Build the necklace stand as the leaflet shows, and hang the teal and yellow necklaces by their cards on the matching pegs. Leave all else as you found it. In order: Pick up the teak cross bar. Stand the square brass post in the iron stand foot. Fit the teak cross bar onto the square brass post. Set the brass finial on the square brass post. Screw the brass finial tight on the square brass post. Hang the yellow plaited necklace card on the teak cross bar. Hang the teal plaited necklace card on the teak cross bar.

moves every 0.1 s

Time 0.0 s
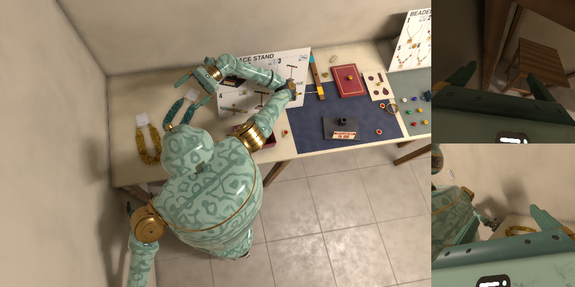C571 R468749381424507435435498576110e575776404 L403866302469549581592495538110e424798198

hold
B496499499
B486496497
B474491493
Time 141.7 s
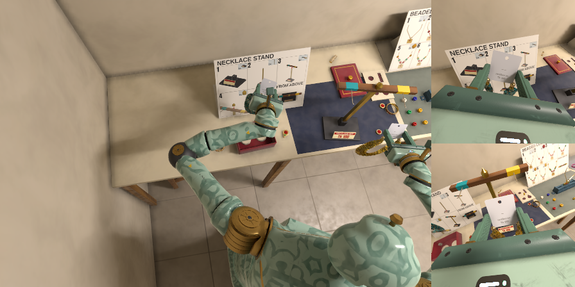C571 R659738340507543590600500492055e693744237 L550740388512541590596519478055e475730317

R539500509510498499500 L554501509511490501500
R528500506507498499500 L556500496508492500500
R515499502504499499500 L554499482505494498500
R505499500 L551498471503496496500e556519502
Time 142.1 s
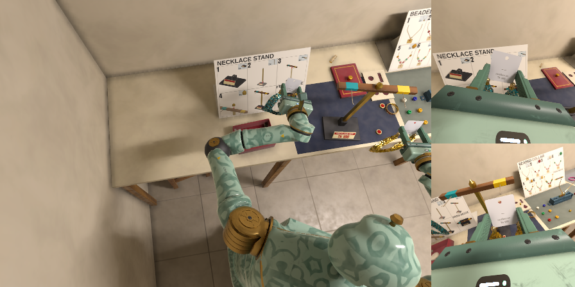C571 R672738343505533594600499495055e697743229 L574741387501531595597521492055e503742324

L548497465501498495500
L546497462499499494500
L545497462499499494500
L545496462499499494500
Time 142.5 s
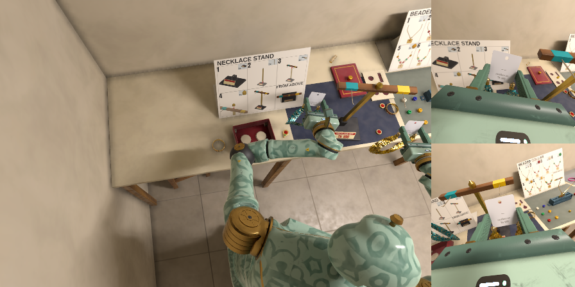C571 R672738343505533594600499495055e697743229 L594740372501531595599513495055e526750321

L545497461499499494500
L545497461499500494500
L544497463499500495500
L541497465499500495500
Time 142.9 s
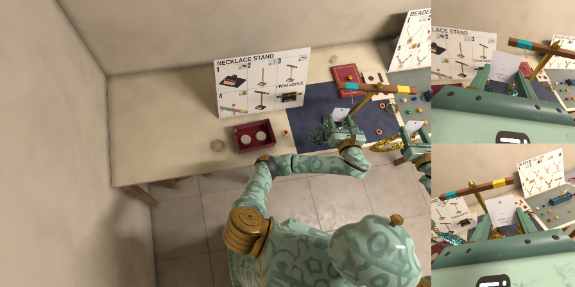C571 R672738343505533594600499495055e697743229 L613739355503533594600504496055e548754310

L533498471499500496500e533498482
L523498479499500497500
L512498489
hold
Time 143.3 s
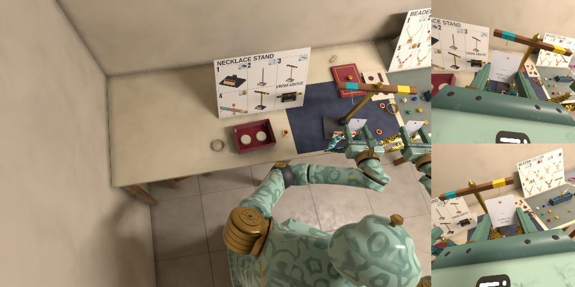C571 R672738343505533594600499495055e697743229 L624738346504534594600500496055e558753304

hold
hold
hold
hold
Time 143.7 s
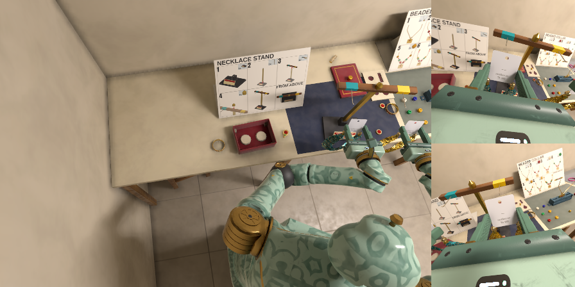C571 R672738343505533594600499495055e697743229 L624738346504534594600500496055e558753304

hold
hold
hold
hold
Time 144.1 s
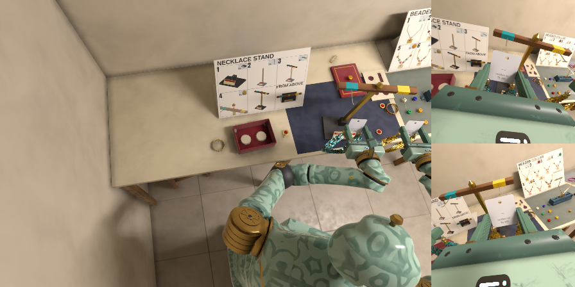C571 R672738343505533594600499495055e697743229 L624738346504534594600500496055e558753304

hold
hold
hold
hold
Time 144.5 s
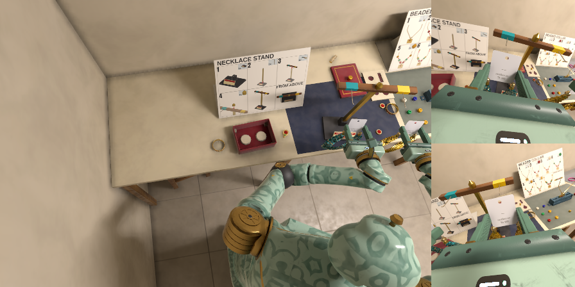C571 R672738343505533594600499495055e697743229 L624738346504534594600500496055e558753304

hold
hold
hold
hold
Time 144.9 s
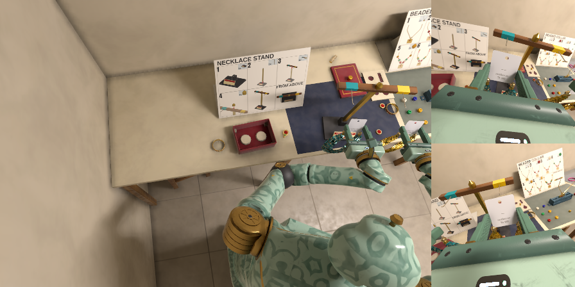C571 R672738343505533594600499495055e697743229 L624738346504534594600500496055e558753304

hold
hold
hold
hold
